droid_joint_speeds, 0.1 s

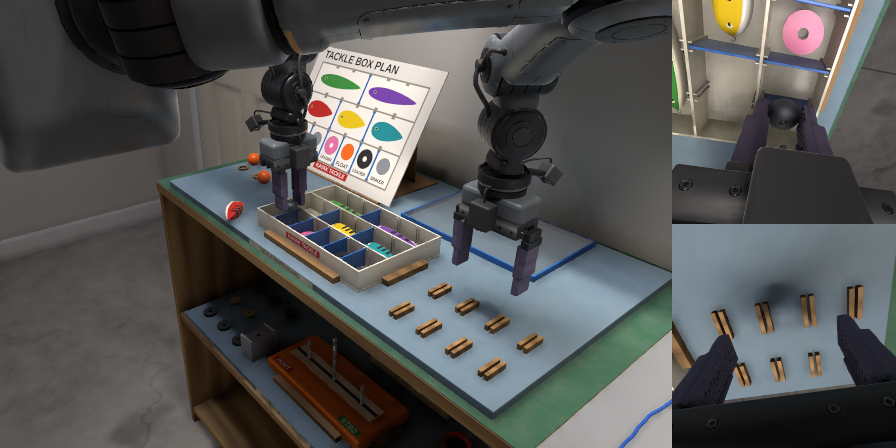R joints 103 50 -124 108 -65 1 -35, 447 -298 97, 0 0 -100, 1 -100 0, 93. L joints 92 26 -111 116 -71 -7 88, 376 102 82, 0 0 -100, -100 -1 0, 29. Torso joints 562. Base. Camera -153 -692 510, 56 70 -45, 78 -62 1

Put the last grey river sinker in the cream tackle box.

[0.00, 0.00, 0.00, 0.00, 0.00, 0.00, -0.01, 0.02, -0.03, -0.14, 0.04, -0.05, -0.03, 0.01, 0.09, 1.00, 0.001, 0.000, 0.000, 0.00]
